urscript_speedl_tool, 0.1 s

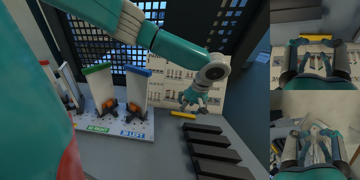R 419 158 -159, 0 100 0, -87 -1 -49, 36, tips 0 -24 123, 25 0 123, 0 25 123, -25 0 123. L 246 306 305, 5 98 20, -85 15 -50, 47, tips 0 30 123, 30 0 123, 0 -30 123, -30 0 123. Base. Head 49 34. Camera 375, 0 57 82, 100 0 0

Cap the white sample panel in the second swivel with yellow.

speedl(in_tool([0.000, 0.000, 0.000, 0.00, 0.00, 0.00]), a=5) # right
rq_move(181) # right
set_thumb([0.000, 0.000, 0.000]) # right
set_index([0.000, 0.000, 0.000]) # right
set_middle([0.000, 0.000, 0.000]) # right
set_ring([0.000, 0.000, 0.000]) # right
speedl(in_tool([0.000, 0.007, 0.078, 0.00, 0.00, 0.00]), a=5) # left
rq_move(161) # left
set_thumb([0.000, 0.000, 0.000]) # left
set_index([0.000, 0.000, 0.000]) # left
set_middle([0.000, 0.000, 0.000]) # left
set_ring([0.000, 0.000, 0.000]) # left
set_base([0.000, 0.000, 0.00])
set_head([0.00, 0.00])
